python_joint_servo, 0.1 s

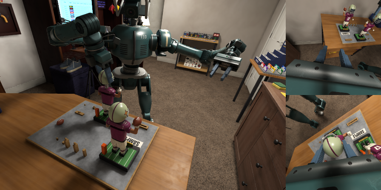R joints 103 32 -84 72 -68 104 -82, 515 -157 1044, -15 21 -97, 80 60 0, 55. L joints 52 68 -26 89 -69 72 -39, 534 347 1062, 51 -67 -54, -79 -61 -1, 40. Torso joints 327. Base. Camera 1091 -107 1306, -84 17 -51, 15 99 7
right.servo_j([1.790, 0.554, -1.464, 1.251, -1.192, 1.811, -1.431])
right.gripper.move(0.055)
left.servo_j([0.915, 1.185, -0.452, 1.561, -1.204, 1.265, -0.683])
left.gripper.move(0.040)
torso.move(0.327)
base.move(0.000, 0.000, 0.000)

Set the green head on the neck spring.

right.servo_j([1.783, 0.558, -1.465, 1.258, -1.196, 1.804, -1.431])
right.gripper.move(0.045)
